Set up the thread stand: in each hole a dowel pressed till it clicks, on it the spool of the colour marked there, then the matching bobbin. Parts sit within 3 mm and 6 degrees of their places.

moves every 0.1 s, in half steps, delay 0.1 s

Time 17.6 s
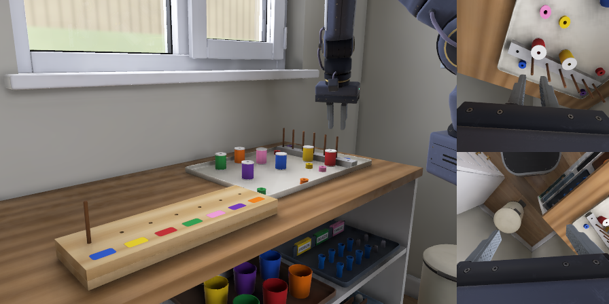C514 R649503487500600500400500492110e701410439 L577546511512597522412500547022e555433443

L509508509502502499500
hold
L503500500500500500500
hold
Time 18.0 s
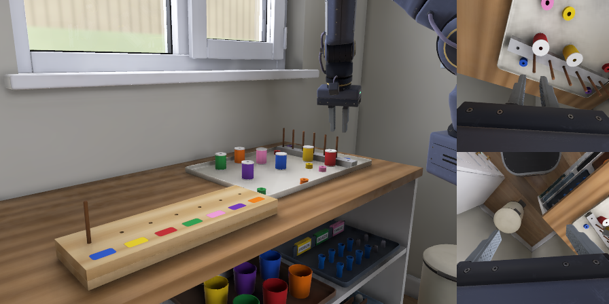C514 R649503486500600500400500492110e701410439 L579548513513597523413500549022e555435446

hold
hold
L499526498
L499552498
L500562497
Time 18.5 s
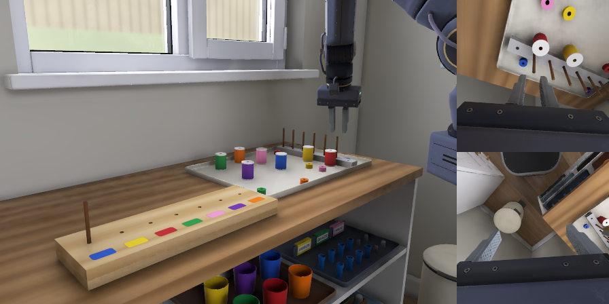C514 R649503486500600500400500492110e701410439 L579550513512597523413500549022e555436448

L502552499500500500478
L502532499
L502514499
hold
